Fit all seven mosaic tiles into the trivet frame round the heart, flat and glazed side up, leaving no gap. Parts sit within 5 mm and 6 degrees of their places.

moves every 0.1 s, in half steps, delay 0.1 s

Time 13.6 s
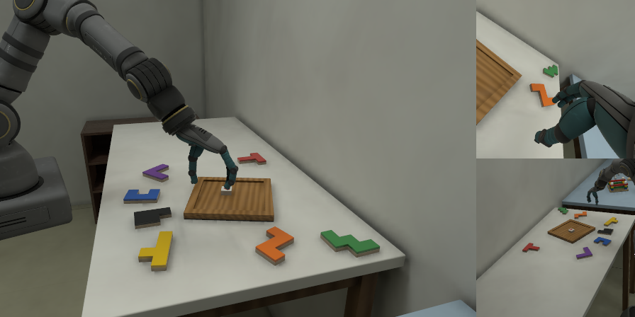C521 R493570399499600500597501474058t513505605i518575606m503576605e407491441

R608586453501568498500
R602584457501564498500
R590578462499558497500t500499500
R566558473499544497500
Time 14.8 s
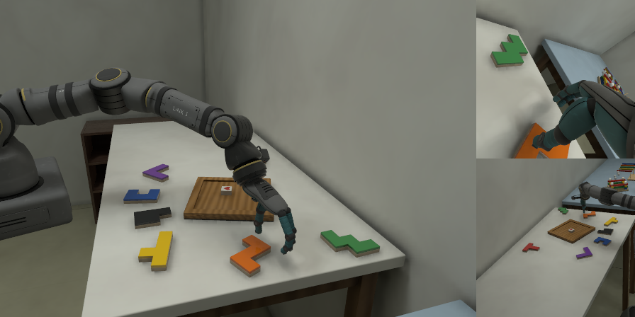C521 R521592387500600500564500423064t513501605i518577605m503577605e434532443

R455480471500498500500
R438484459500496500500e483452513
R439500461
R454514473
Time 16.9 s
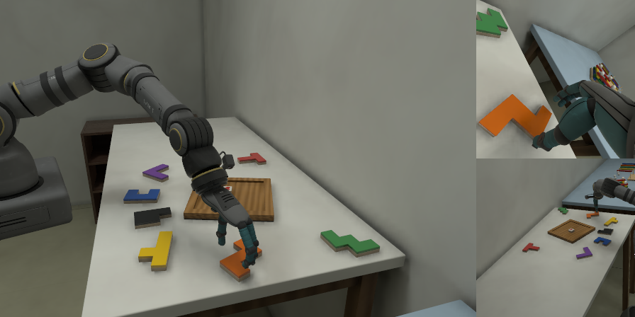C521 R503591376500600500565500424064t513501605i518577605m503577605e429519445

R500510500
R500522500
R501532498
R500534500
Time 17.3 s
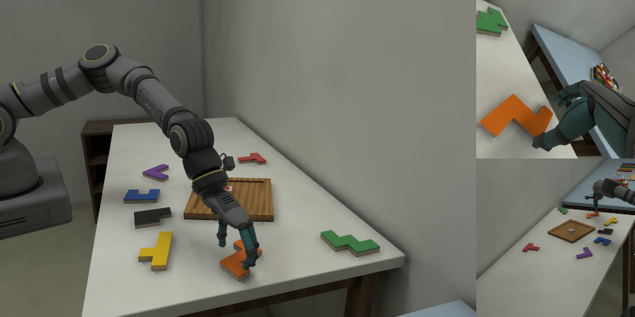C521 R503592376500600500565500424064t513501605i518577605m503577605e430520445

R500530500
R500522500t500502500i500497500m500497500
Rt500504500i500495500m500495500
Rt500504500i500495500m500495500
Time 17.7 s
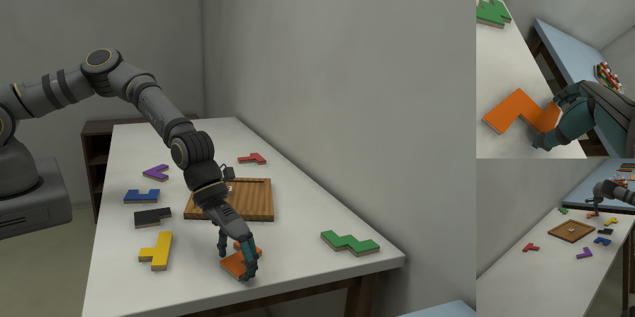C521 R503598376500600500565500424063t513501605i518577605m503577605e431522444

Rt500504500i500495500m500495500
Rt500504500i500495500m500495500
Rt500504500i500495500m500495500
Rt500503500i500498500m500499500
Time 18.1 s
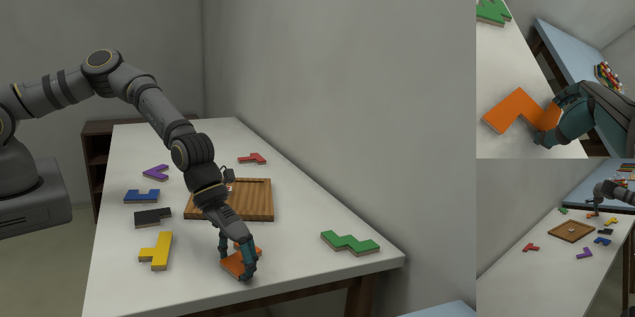C521 R503598376500600500565500424054t513505605i518571605m504572605e431522444

Rt500510500i500495500m500498500
Rt501518499i500491499m500496499
Rt501519498i500489499m500495499
Rt501519498i499487499m500493499
R500492500
R499484502500498500500
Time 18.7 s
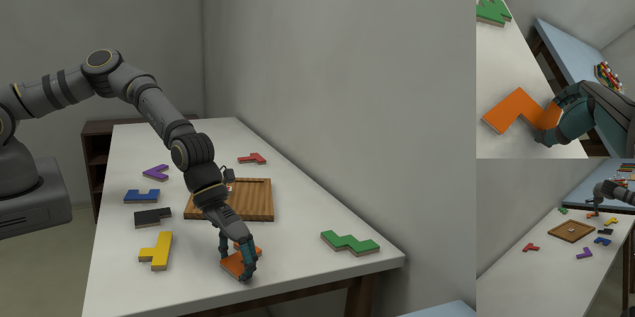C521 R503598376500600500565500424050t513507605i518570605m504570605e431522444

R499466508502496501500m500493499
R500450521502490501500e484472512
R497444549502478501500
R494450582502462501500
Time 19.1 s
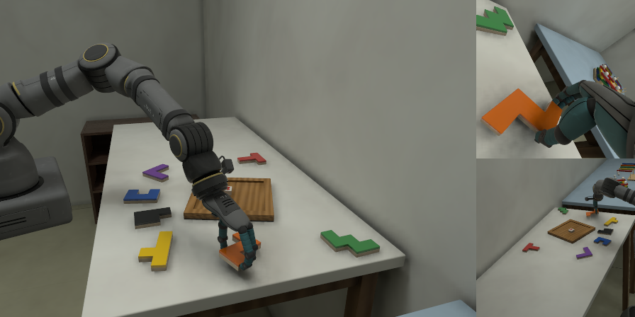C521 R503592378500600501568500426050t513507605i517570606m503570605e429519444

R492468609504450499500
R490484623504444499500
R490494629504442499500
R491498632505440497500e454440485
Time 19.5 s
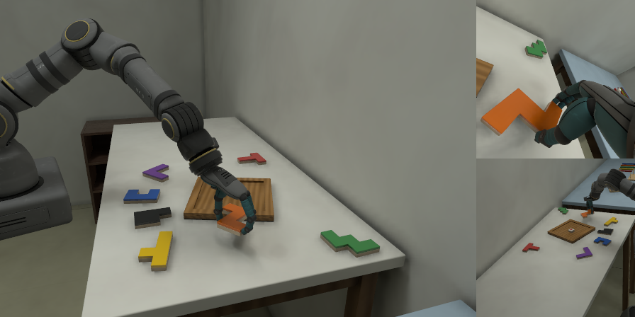C521 R502587397500600502586501449050t513507605i517570606m503570605e421507447

R491502632505440497500e463450478
R491506625505442497500e473460474
R491510606504450499500e483474475
R494512584504462499500e492486480
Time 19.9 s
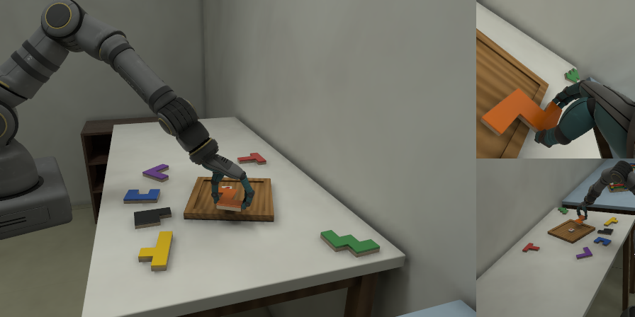C521 R500588419500600505598500482050t513507605i517570606m503570605e414498444

R497510549503476499500e498494487
R498508525
hold
hold
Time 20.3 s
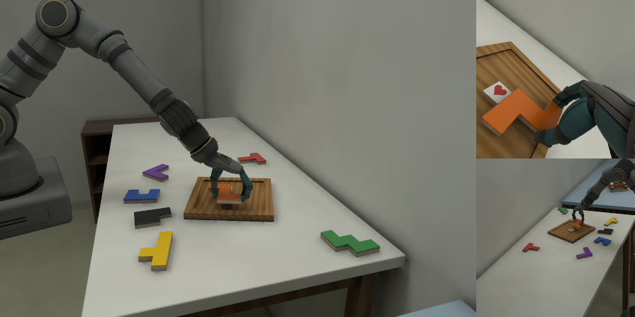C521 R499590428500600506600500496050t513507605i517570606m503570605e413496441

R500500500502500501500
hold
hold
hold
